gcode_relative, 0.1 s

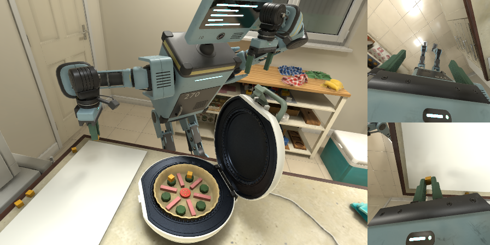R 253 -564 117, 1 0 -100, 90 -44 1, 15. L 351 100 311, 0 0 -100, 0 -100 0, 110. Base. Camera 896 -635 571, -69 48 -55, 53 84 7

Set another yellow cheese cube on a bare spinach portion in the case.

T1 G91 G1 X23.0 Y8.5 Z0.0 A0.0 B0.1 C0.9 S13.9
